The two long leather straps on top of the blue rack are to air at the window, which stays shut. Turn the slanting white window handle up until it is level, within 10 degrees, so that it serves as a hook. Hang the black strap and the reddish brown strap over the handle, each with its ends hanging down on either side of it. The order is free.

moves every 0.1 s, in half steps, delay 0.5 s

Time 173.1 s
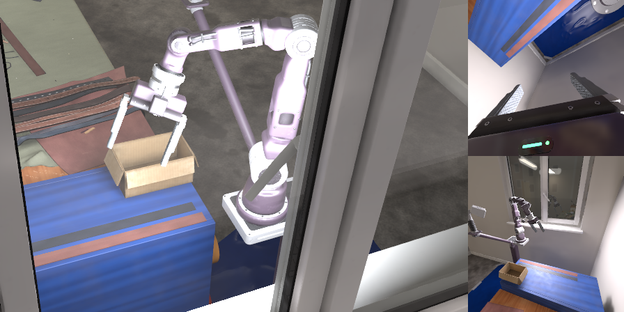C540 R463755554469588463594534501110e544685572

hold
R506492491496496501500
R516478477492492501493
R531458456484486503500
R544440437478478502487
R553426423472474503500
R559420418470472503495
R561418418468470504500
R561416420468470504494
R561414420468470504500
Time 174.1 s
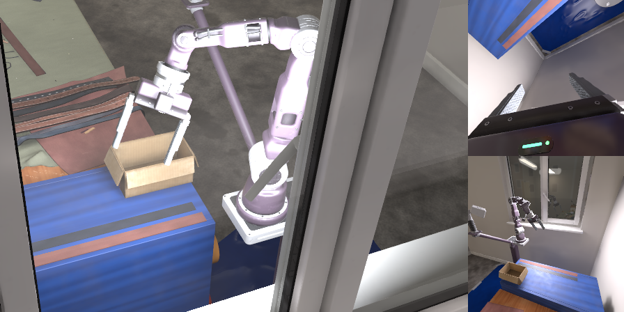C540 R467749548470584455593535505097e547685573

R561414420468468504495
R561414420468468502500
R563414420468470502494
R563414420468470504500
R563414422466470504495
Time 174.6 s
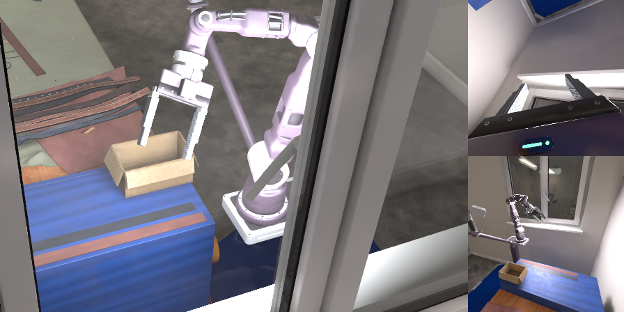C540 R481729528481570431589541517086e555687575

R563414420466470504500
R565416419466470502494
R565420417468470504500
R564424415468470504497
R557436419470472503500
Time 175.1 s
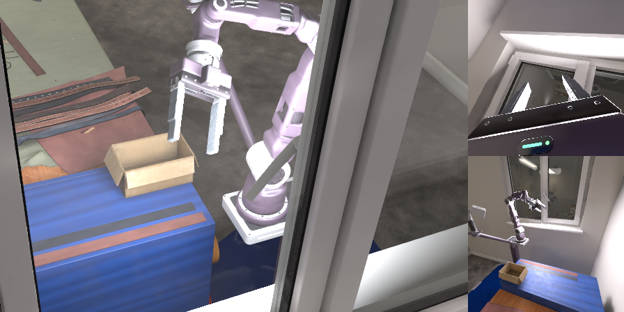C540 R496708509498550413582550528070e556687578

R548450428472476501500
R535466445480482502500
R521480468488490500500
R509490484492496499500
R503498493496498499500
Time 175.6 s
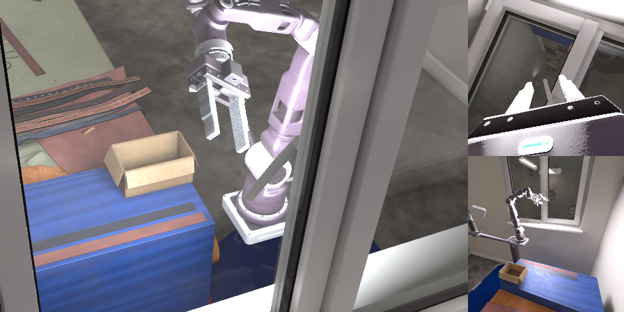C540 R511689489520527406572561533061e552686578

hold
hold
R500500498500500500495
R503504483
R510510466500500500486
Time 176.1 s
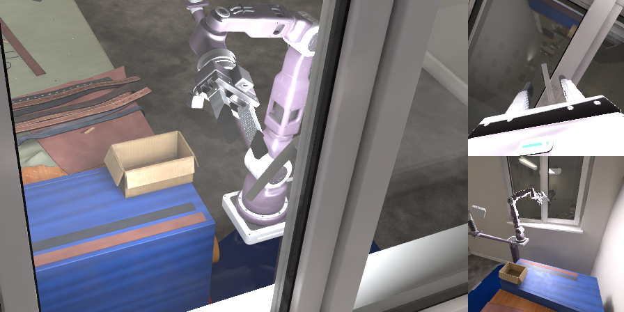C540 R518683479530516406568565533061e546685576

R516516442502500498500
R520520429502500498487
R520518429
R519514438500502500496
R516508452
R512506463
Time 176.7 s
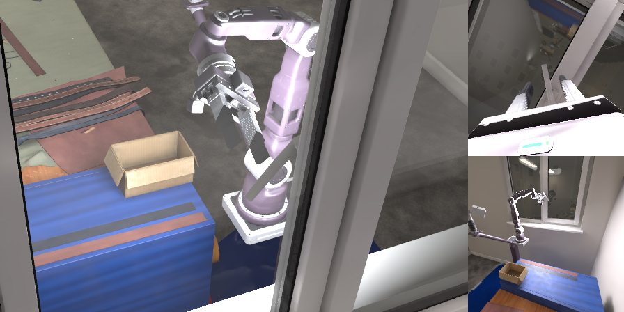C540 R518684475531516406568565533053e545685575

R505502481
hold
hold
R500500500500500500464
hold
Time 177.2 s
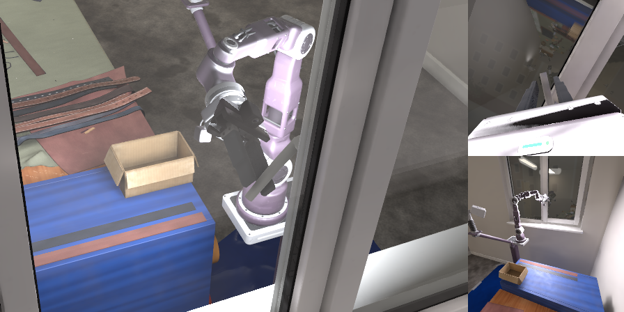C540 R523688460531517406569564534036e539684570

hold
hold
hold
hold
R500500500498500500500
R498496498497500507500
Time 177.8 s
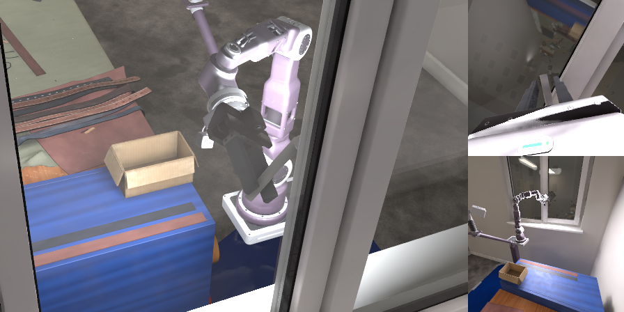C540 R523688457530516406569564533036e538684569

R493492497492500514500
R484484493486500525500
R478474490482502536500
R471464485477502541500
R471460485475504541500
R473456486475504541500
R476454488473504541500
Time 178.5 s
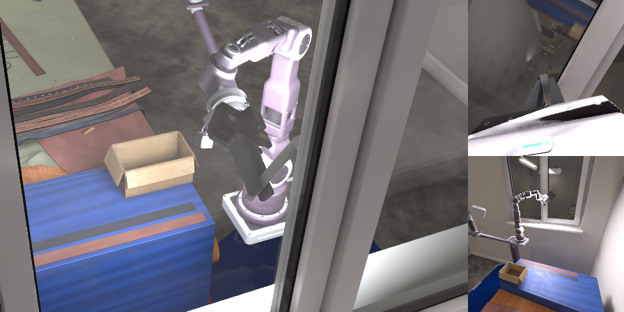C540 R523688457531516406568566533017e538684569

R478452490473504541500
R480450491473502541500
R484448493473502541500
R487446494473502541500
R491446495472502539500
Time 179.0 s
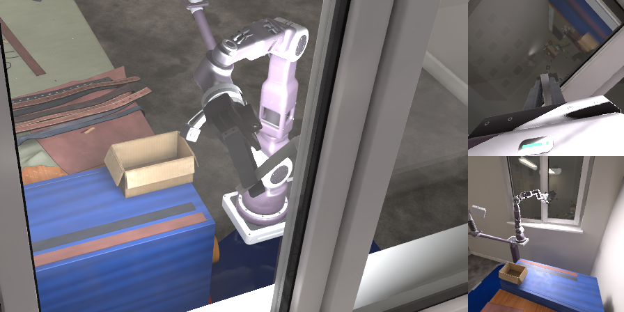C540 R519683455528513405545586525018e536684568

R494450499474502537500
R498448498479502530500
R498454500482502524500
R500468502
hold
